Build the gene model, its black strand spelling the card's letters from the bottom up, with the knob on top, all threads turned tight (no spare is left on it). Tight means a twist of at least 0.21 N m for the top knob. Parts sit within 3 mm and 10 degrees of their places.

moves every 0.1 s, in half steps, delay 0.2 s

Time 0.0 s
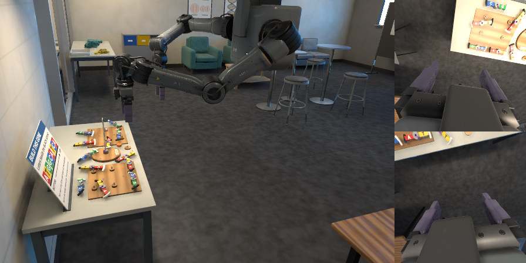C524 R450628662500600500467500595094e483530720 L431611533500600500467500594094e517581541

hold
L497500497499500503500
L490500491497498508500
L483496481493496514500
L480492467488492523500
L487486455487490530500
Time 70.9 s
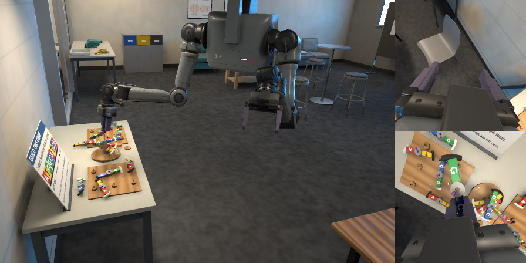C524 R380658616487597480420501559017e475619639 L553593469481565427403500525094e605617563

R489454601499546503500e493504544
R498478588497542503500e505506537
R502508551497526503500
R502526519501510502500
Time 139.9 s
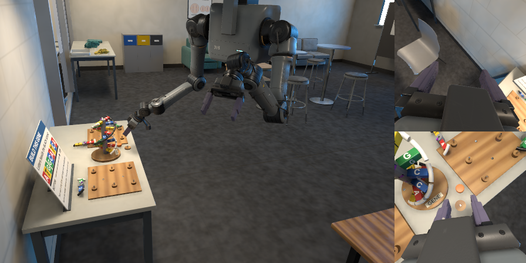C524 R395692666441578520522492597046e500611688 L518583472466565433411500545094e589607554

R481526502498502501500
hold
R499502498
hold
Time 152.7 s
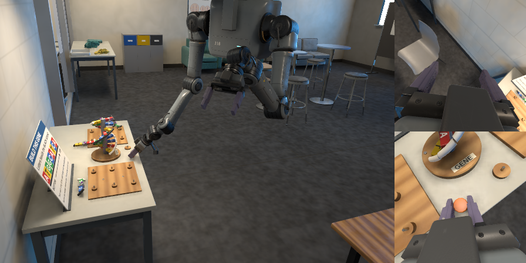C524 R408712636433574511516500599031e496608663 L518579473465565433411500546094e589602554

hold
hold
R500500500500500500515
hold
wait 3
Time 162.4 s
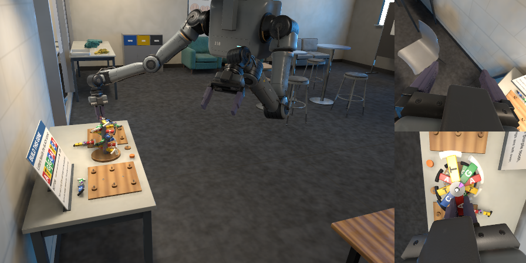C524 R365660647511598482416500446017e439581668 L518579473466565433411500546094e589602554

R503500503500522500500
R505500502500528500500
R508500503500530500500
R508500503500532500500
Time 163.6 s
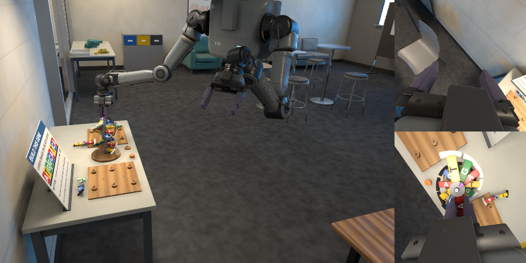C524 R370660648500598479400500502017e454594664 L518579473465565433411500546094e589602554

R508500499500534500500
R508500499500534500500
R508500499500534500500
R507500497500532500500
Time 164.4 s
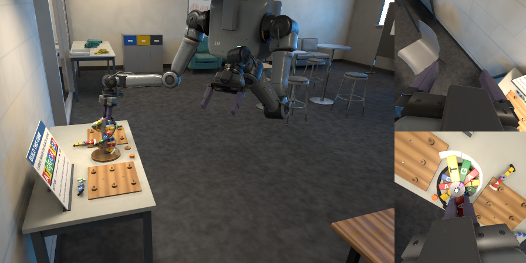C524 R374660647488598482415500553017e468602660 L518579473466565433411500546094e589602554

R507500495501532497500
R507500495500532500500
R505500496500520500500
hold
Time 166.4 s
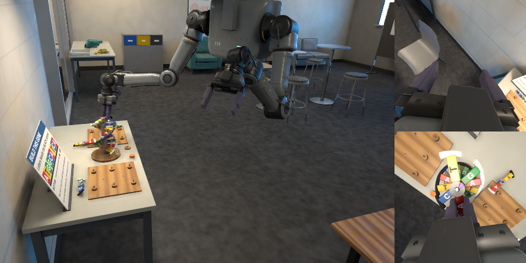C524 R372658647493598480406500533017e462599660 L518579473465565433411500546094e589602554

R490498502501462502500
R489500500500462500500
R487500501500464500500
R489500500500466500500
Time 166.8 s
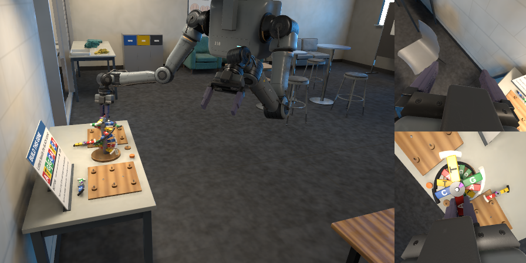C524 R370658648500598479400500501017e453593663 L518579473465565433411500546094e589602554

R494502501500480500500
R497502499
R500502500
hold
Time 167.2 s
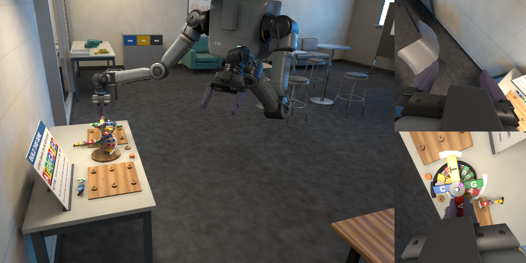C524 R368658648504598480402500481017e448590665 L518579473465565433411500546094e589602554

hold
R498500501500500500510
hold
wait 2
R500500500
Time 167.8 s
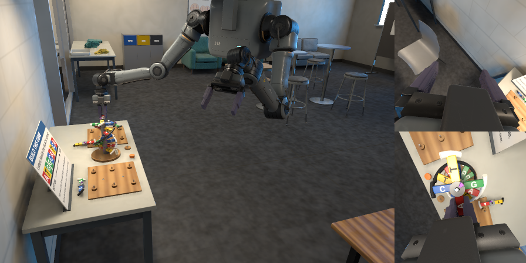C524 R368659648504598480402500481017e448590665 L518579473465565433411500546094e589602554

hold
R501492502
R498472505e504504483
R501456506500512500500e513508469
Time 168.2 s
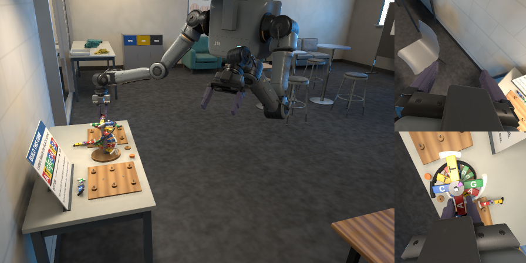C524 R368659648504598480402500481027e448590665 L518579473465565433411500546094e589602554

R507446506504534498500
R513454501507550497503
R517474495507558497500
R521492489506562498500
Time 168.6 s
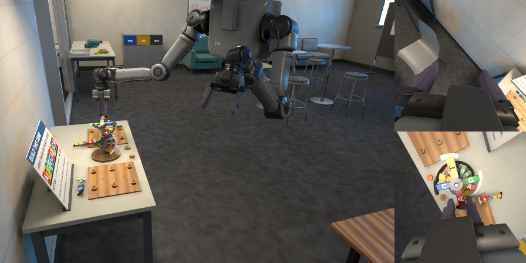C524 R369648649501598481400500498027e453593657 L518579473465565433411500546094e589602554

R522500486504564498500
R521500487503564501500
R519500488503562501500
R521500487501562502500
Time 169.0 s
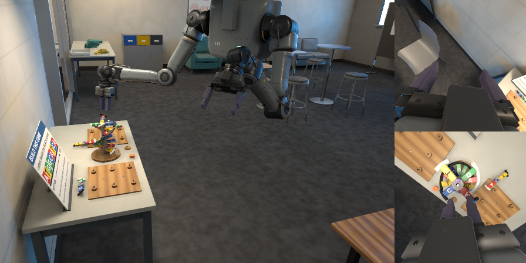C524 R373646647494599486411501545030e464599655 L518579473466565433411500546094e589602554

R521500487499562503500
R521502487500562504500
R519502488500562504500
R517510488496560506500
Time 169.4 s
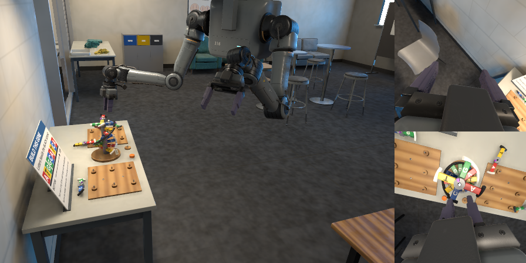C524 R377646644487599490437499578030e471602656 L518579473465565433411500546094e589602554

R511526489496554506500
R503536492497540503500
R495536498496520502500
R495526498498506501500
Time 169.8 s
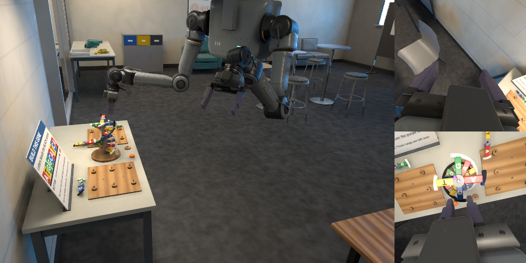C524 R381650641480598497481499598030e479606664 L518579473466565433411500546094e589602554

R499512498
R500502500
hold
hold
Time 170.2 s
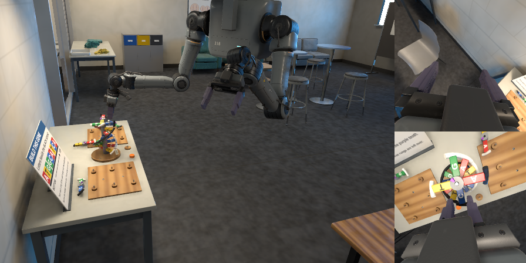C524 R380655641479598497487500599030e479605665 L518579473465565433411500546094e589602554

R498508501499498498500
R494516502498496496500
R492526501498498496500
R493534499
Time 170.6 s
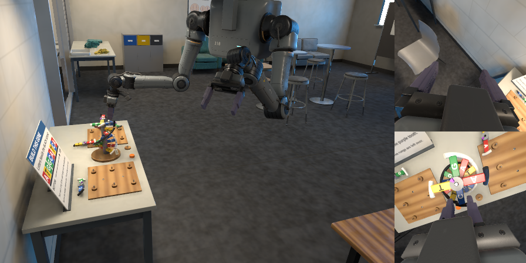C524 R379656641481598496485501599030e478605664 L518579473465565433411500546094e589602554

R495534498
R495528498
R495520498
R497514499
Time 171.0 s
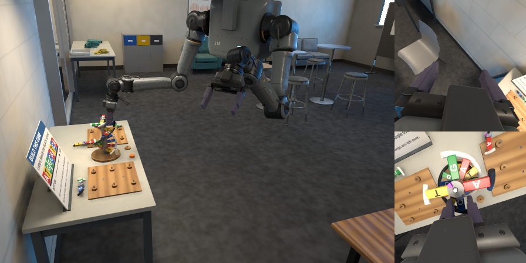C524 R378663641482598496485501599030e476605664 L518579473465565433411500546094e589602554

hold
hold
R498500501500500500470
hold
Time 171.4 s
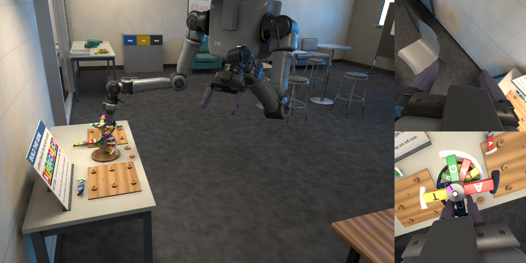C524 R378665641482598496485501599030e475604665 L518579473465565433411500546094e589602554

hold
hold
hold
hold
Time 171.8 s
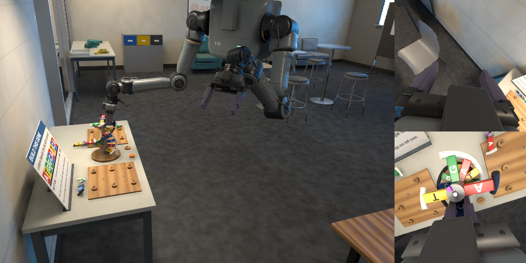C524 R377665641482598496485502599017e475604665 L518579473465565433411500546094e589602554

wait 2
R501498502501500502500
R500498500502500504500
R500496500502500506500
R500494500
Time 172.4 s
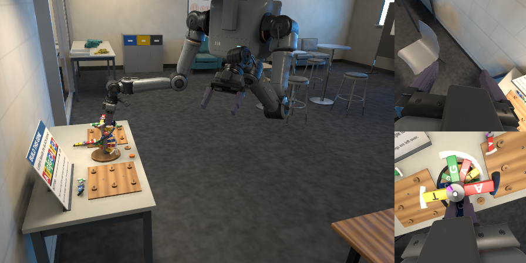C524 R378665641481598496485501599017e476605665 L518579473465565433411500546094e589602554

R500494500
hold
hold
hold
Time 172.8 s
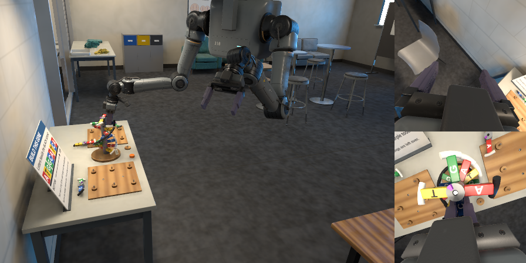C524 R378664641479598497485500599017e476605666 L518579473465565433411500546094e589602554

R500500500500496500500
R499500503500488500500
R498500505500482500500
R498500505500484500500
R499502503500490500500
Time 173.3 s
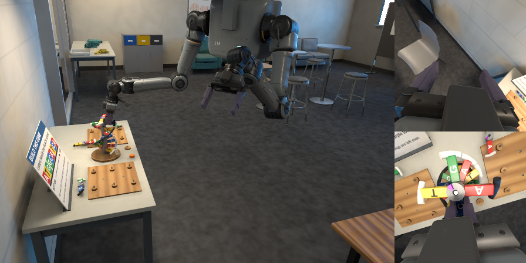C524 R377664641480598496479500598017e476605666 L518579473465565433411500546094e589602554

R500506500
R500508500
R501506502
R501504502
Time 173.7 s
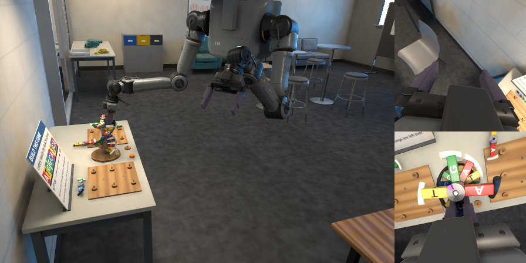C524 R377665642480598494473500596017e476605666 L518579473465565433411500546094e589602554

R500502500
hold
hold
R499500503500494500500
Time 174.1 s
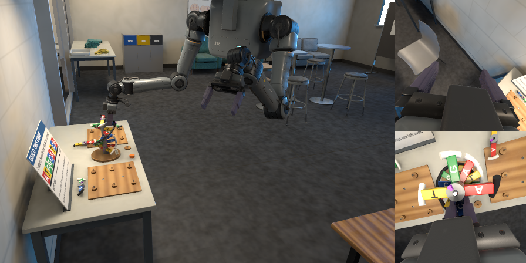C524 R377666642480598494473500596017e476605666 L518579473465565433411500546094e589602554

R498500505500482500500
R497500508500474500500
R497500508500470500500
R497500508500470500500
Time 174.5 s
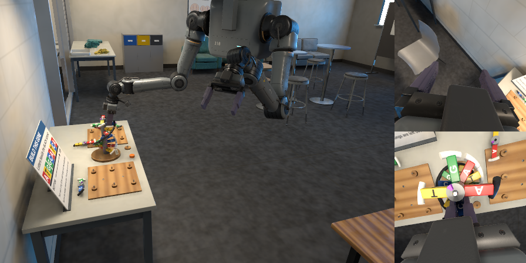C524 R377666643480598492464500593017e475604666 L518579473465565433411500546094e589602554

R495500509500470500500
R494500507500470500500
R494500507500472500500
R494500507500472500500
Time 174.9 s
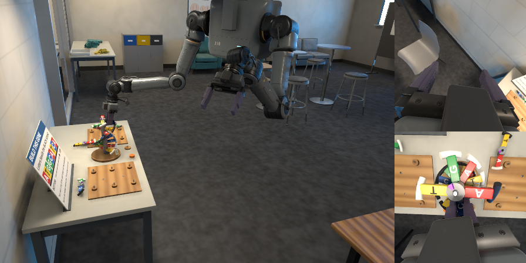C524 R376666644482598488446500584017e473604665 L518579473465565433411500546094e589602554

R494500507500470500500
R494500507500470500500
R493500505502470499500
R493500505503478501500
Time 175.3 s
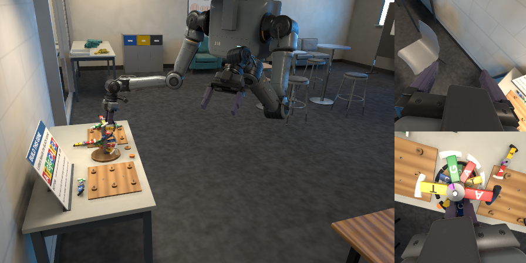C524 R375666646486598484426500567017e468602666 L518579473465565433411500546094e589602554

hold
R498500501500498500500
R500500500500500500500
hold
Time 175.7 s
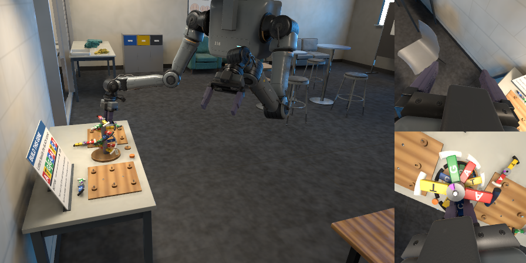C524 R374666646488598483418500557017e466601666 L518579473465565433411500546094e589602554

hold
R500500500500506500500
R504500498500514500500
R505500496500522500500
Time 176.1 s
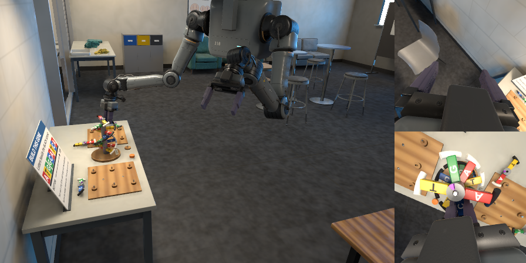C524 R374666646488598483418500558017e466601666 L518579473465565433411500546094e589602554

R505500496500530500500
R507500495500530500500
R505500496500528500500
R504500494500524500500
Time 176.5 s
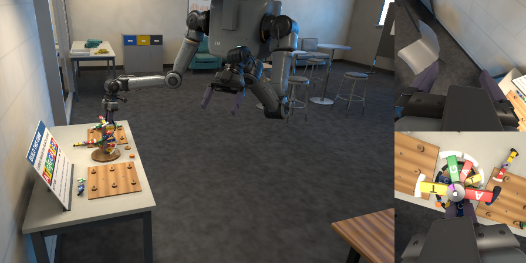C524 R375666646485598485428500570017e469602666 L518579473465565433411500546094e589602554

R503500497500520500500
R503500497500514500500
hold
R500500500500498500500
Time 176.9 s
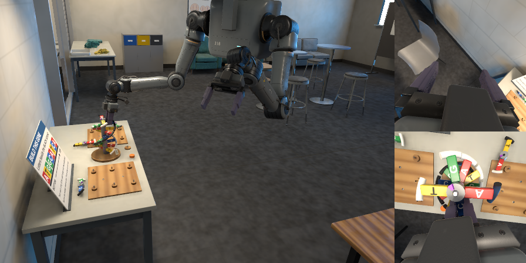C524 R376666644482598488444500583017e473604666 L518579473465565433411500546094e589602554

R499500503500490500500
R497500503500490500500
hold
hold
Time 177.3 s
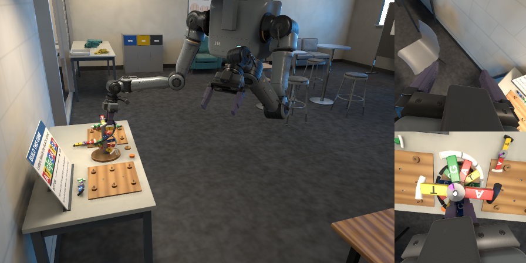C524 R376666645483598488441500581017e472604666 L518579473465565433411500546094e589602554

R500500500500500500510
hold
hold
hold
hold
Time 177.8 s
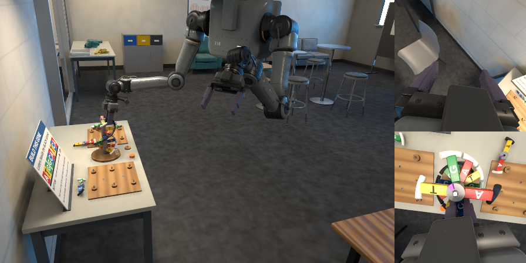C524 R376666645483598488440500580017e472603665 L518579473465565433411500546094e589602554

hold
R500496500
R503482503
R504464505500496500500
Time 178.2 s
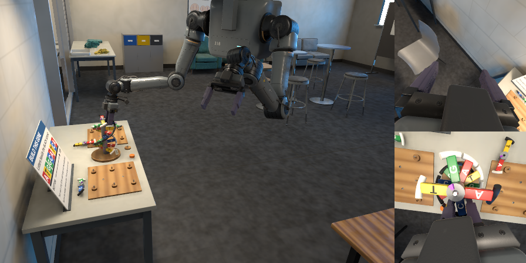C524 R376666645483598488440500580027e472603665 L518579473465565433411500546094e589602554

R503444507501480497500
R498432512505464496503
R488444512506450498500
R481462510504442498500
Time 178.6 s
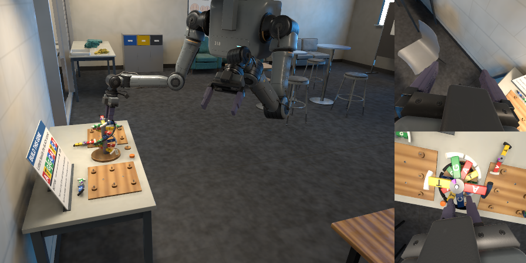C524 R377656646485598486432500574027e473603662 L518579473465565433411500546094e589602554

R479472511503440497500
R478476509503438497500
R477476508501438497500
R478476509499440498500
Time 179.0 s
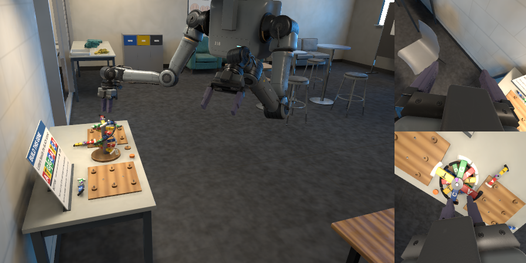C524 R372648649494599484405499532030e459597656 L518579473465565433411500546094e589602554

R478476509497442499500
R479480507496442500500
R482498503496446500500
R487516499496454500500
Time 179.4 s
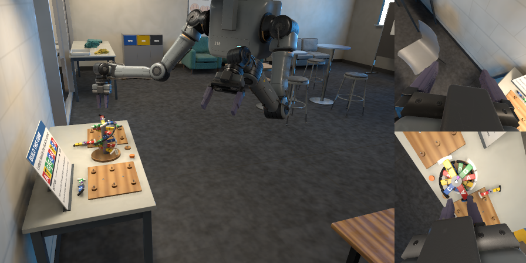C524 R367643650503598482401500487030e447588657 L518579473465565433411500546094e589602554

R497528497497472499500
R500530496498490501500
R502520495
hold
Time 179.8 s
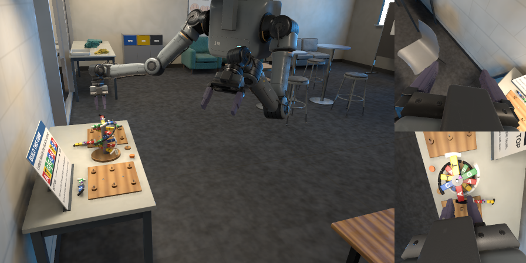C524 R366647650508598481407500464030e442585663 L518579473465565433411500546094e589602554

R500500500500500500500
hold
R500502500
R501508497502502504500
R505516496505502507500
